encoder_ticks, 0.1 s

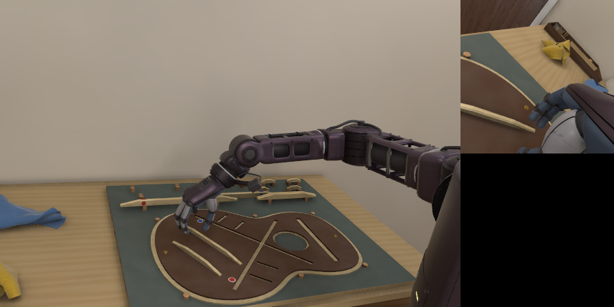R joints 78 54 -87 92 91 -45 -14, 552 -174 66, 3 2 -100, 66 75 3, 32, tips 13 16 104, 20 62 105, 5 62 105, -8 34 55, -18 33 50. Torso joints 709. Base. Camera 206 566 558, 34 -87 -35, -91 -40 13
2933,2661,1053,3094,3085,1539,1883,32,13,16,104,20,62,105,5,62,105,-8,34,55,-18,33,50,709,0,0,2048

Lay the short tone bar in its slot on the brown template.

2943,2668,1040,3093,2998,1555,2034,32,13,17,104,20,62,105,5,61,105,-8,34,55,-18,33,49,709,0,0,2048
